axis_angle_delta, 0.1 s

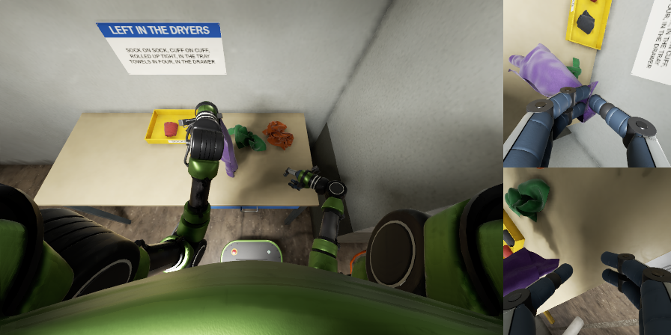R 446 -182 1002, 37 42 -83, -54 -62 -56, 34, tips 0 -26 145, 12 25 147, -12 25 147. L 544 140 1313, 64 10 -76, 76 11 64, 0, tips 0 10 147, 12 -4 147, -12 -7 148. Base. Head 0 63. Camera 95 0 1814, 45 0 -89, 0 -100 0

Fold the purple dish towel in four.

right position: 0.0 0.0 0.0; rotation: -0.31 0.81 0.49 0.1; gripper: 3.4; thumb: 0.0 -0.1 0.1; index: 0.0 0.0 0.0; middle: 0.0 -0.1 0.0
left position: 0.0 0.0 0.1; rotation: 0.33 -0.94 -0.06 0.2; thumb: 0.0 -2.8 -1.6; index: 0.0 2.1 -1.1; middle: 0.0 2.3 -1.2
base: 0.0 0.0 0.0
head: 0.1 0.0
